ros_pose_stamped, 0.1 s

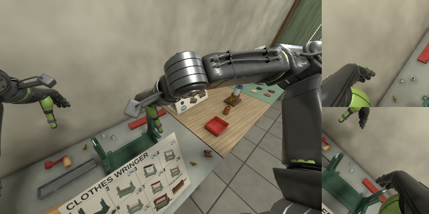R 378 -45 395, 8 -1 -100, 86 50 6, 96, tips 15 -12 123, 21 106 124, 4 106 125, -13 107 122, -28 104 102. L 508 270 372, 0 0 -100, -100 0 0, 96, tips 15 12 123, 21 -106 124, 4 -106 125, -13 -107 122, -28 -104 102. Base. Head -14 40. Camera 106 -20 670, 75 -19 -64, -25 -97 0
right_pose: {position: {x: 0.3777, y: -0.0448, z: 0.3949}, orientation: {x: 0.500, y: 0.865, z: 0.016, w: 0.036}}
right_gripper: {position: 0.0960}
right_thumb: {thumb_x: 0.0151, thumb_y: -0.0121, thumb_z: 0.1231}
right_index: {index_x: 0.0211, index_y: 0.1057, index_z: 0.1242}
right_middle: {middle_x: 0.0040, middle_y: 0.1064, middle_z: 0.1253}
right_ring: {ring_x: -0.0125, ring_y: 0.1067, ring_z: 0.1216}
right_little: {little_x: -0.0281, little_y: 0.1044, little_z: 0.1022}
left_pose: {position: {x: 0.5080, y: 0.2703, z: 0.3721}, orientation: {x: 0.707, y: -0.707, z: 0.000, w: 0.001}}
left_gripper: {position: 0.0960}
left_thumb: {thumb_x: 0.0150, thumb_y: 0.0120, thumb_z: 0.1231}
left_index: {index_x: 0.0211, index_y: -0.1056, index_z: 0.1242}
left_middle: {middle_x: 0.0040, middle_y: -0.1062, middle_z: 0.1253}
left_ring: {ring_x: -0.0126, ring_y: -0.1069, ring_z: 0.1215}
left_little: {little_x: -0.0281, little_y: -0.1044, little_z: 0.1022}
base: {forward: 0.0000, left: 0.0000, turn_left: 0.000}
head: {pan: -0.250, tilt: 0.690}

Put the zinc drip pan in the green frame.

right_pose: {position: {x: 0.3695, y: -0.0492, z: 0.3934}, orientation: {x: 0.530, y: 0.848, z: 0.003, w: 0.012}}
right_thumb: {thumb_x: 0.0149, thumb_y: -0.0120, thumb_z: 0.1231}
right_index: {index_x: 0.0211, index_y: 0.1056, index_z: 0.1243}
right_ring: {ring_x: -0.0126, ring_y: 0.1067, ring_z: 0.1216}
right_little: {little_x: -0.0282, little_y: 0.1043, little_z: 0.1022}
left_pose: {position: {x: 0.5080, y: 0.2700, z: 0.3722}, orientation: {x: 0.707, y: -0.707, z: 0.000, w: 0.000}}
base: {forward: -0.0001, left: -0.0001, turn_left: 0.000}
